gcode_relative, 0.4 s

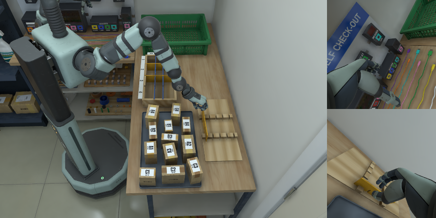R 416 -554 110, 6 -6 -100, 58 -81 8, 17, tips 13 25 104, 20 54 105, 5 54 105, -8 33 55. L 398 389 282, 1 0 -100, -88 -47 -1, 81, tips 13 10 103, 18 -89 104, 3 -89 105, -11 -90 102. Base. Camera -297 -1030 1098, 45 46 -77, 72 -69 0

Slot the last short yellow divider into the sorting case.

T1 G91 G1 X-5.4 Y-42.7 Z-25.4 A0.0 B-0.1 C9.4 S16.6
T2 G91 G1 X0.4 Y-0.7 Z0.1
